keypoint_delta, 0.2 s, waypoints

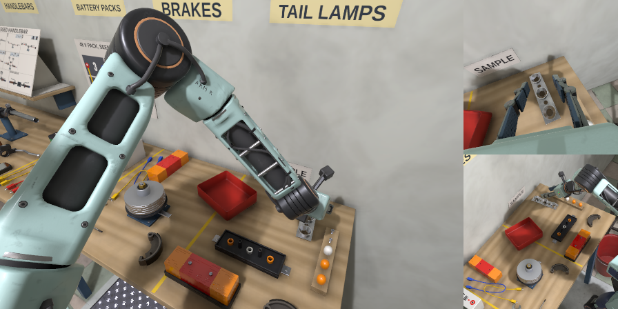R 242 516 528, 43 66 62, 82 1 -57, 60. Camera 608, 0 55 84, 100 1 0

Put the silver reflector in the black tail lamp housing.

R495512508506500496498500500
